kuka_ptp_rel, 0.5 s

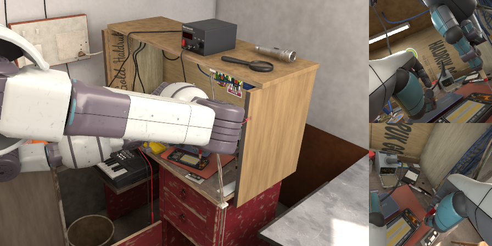R joints 88 19 -98 89 36 -97 123, 743 -16 858, 8 -3 -100, 67 -74 8, 0, tips 22 44 153, 25 70 155, 9 56 79. L joints 25 15 -20 92 -18 -11 43, 793 100 829, 71 -25 -65, -66 5 -75, 0, tips 24 -45 133, 27 -72 135, 9 -54 93. Torso joints 525. Base. Camera -74 -853 1592, 58 66 -47, 76 -65 3

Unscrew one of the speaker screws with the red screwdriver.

R: PTP_REL {A1 5.77, A2 10.72, A3 -8.09, A4 7.69, A5 -4.83, A6 36.50, A7 -31.68}
L: PTP_REL {A1 0.16, A2 0.19, A3 -0.04, A4 0.06, A5 0.19, A6 -0.07, A7 0.08}
